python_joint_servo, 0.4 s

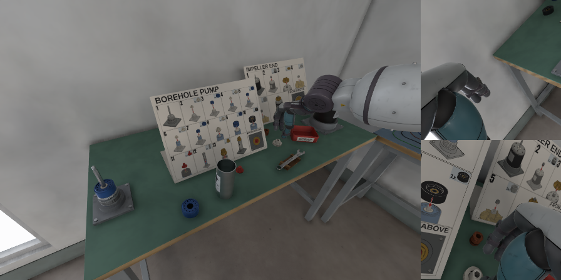R joints 138 48 -115 93 -113 44 -129, 896 -252 75, 6 1 -100, 99 12 6, 36, tips 21 30 153, 34 86 155, 9 86 154. L joints 5 51 68 137 72 -101 17, 397 563 170, -1 0 -100, -98 -18 1, 119, tips 21 14 152, 30 -130 154, 6 -130 154. Torso joints 328. Base. Camera 253 6 491, 80 6 -60, 7 -100 0
right.servo_j([2.400, 0.844, -2.005, 1.624, -1.968, 0.774, -2.248])
right.gripper.move(0.036)
right.move_thumb(0.021, 0.030, 0.153)
right.move_index(0.034, 0.086, 0.155)
right.move_middle(0.009, 0.086, 0.154)
left.servo_j([0.081, 0.884, 1.186, 2.393, 1.249, -1.754, 0.298])
left.gripper.move(0.119)
left.move_thumb(0.021, 0.014, 0.152)
left.move_index(0.030, -0.130, 0.154)
left.move_middle(0.006, -0.130, 0.154)
torso.move(0.328)
base.move(0.000, 0.000, 0.000)

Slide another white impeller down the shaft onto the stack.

right.servo_j([2.374, 0.840, -2.006, 1.620, -2.013, 0.758, -2.212])
right.move_thumb(0.021, 0.029, 0.154)
left.move_thumb(0.021, 0.013, 0.152)
